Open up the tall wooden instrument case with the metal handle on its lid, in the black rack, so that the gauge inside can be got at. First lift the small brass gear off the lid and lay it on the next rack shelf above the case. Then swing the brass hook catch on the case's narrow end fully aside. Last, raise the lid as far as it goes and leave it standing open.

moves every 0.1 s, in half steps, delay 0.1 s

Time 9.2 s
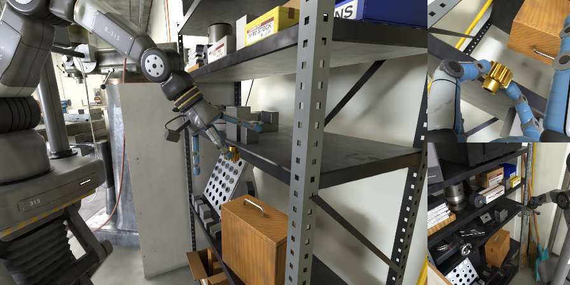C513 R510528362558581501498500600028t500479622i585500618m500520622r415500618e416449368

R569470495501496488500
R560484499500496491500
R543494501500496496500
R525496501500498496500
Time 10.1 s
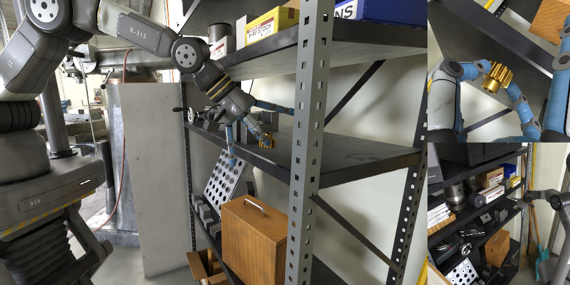C513 R527523361564577503494500600028t500479622i585500618m500520622r415500618e426457366

R502500499
R505502502
R512508505
R518512509
R520514508
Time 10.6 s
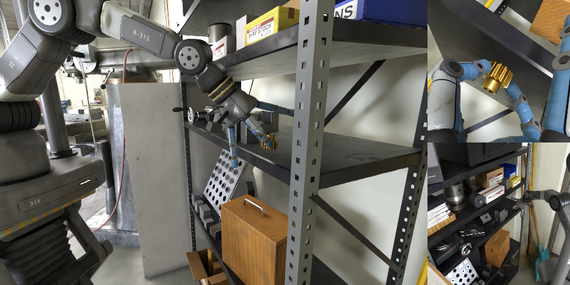C513 R529525362564577503494500600028t500479622i585500618m500520622r415500618e428460367

R516516505
R510512502
R503508501
R498504501
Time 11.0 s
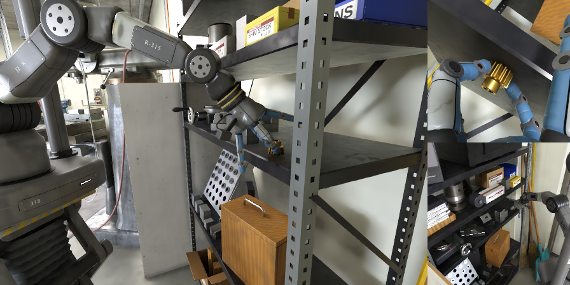C513 R533528363564577503494500600028t500479622i585500618m500520622r415500618e431463367

R497504499
hold
hold
R497502499t500508496m500488495
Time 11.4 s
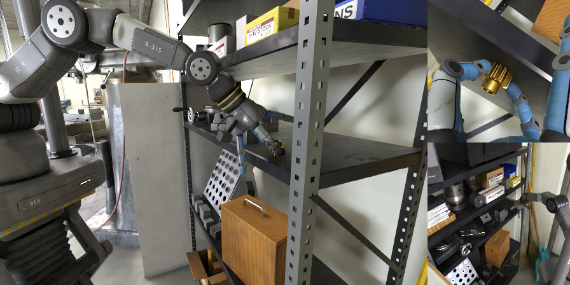C513 R533529363565576503494500600028t500479622i585500618m500520622r415500618e431464367

Rt500503499m500496499
Rt500499500m500501500
R497500499t500497500m500503500
Rt500495500m500505500
Rt500492500i505500496m500508500r494500496
R493492499t500495500i506500496
